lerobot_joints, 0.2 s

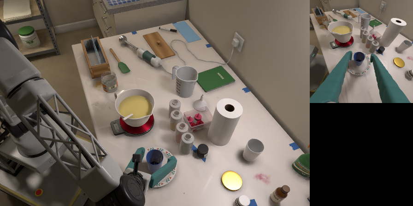R joints 17 24 98 39 80 -128, 789 39 138, -6 67 -74, 99 10 1, 106. Torso joints 182. Camera 968 -380 1041, -26 58 -77, 91 40 0
{"j1.pos": 17.4, "j2.pos": 24.3, "j3.pos": 98.4, "j4.pos": 39.3, "j5.pos": 79.8, "j6.pos": -128.5, "grip.pos": 56, "t1.pos": 181.9}

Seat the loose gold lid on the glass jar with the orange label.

{"j1.pos": 13.8, "j2.pos": 24.6, "j3.pos": 90.7, "j4.pos": 34.0, "j5.pos": 80.5, "j6.pos": -121.9, "grip.pos": 56, "t1.pos": 181.8}
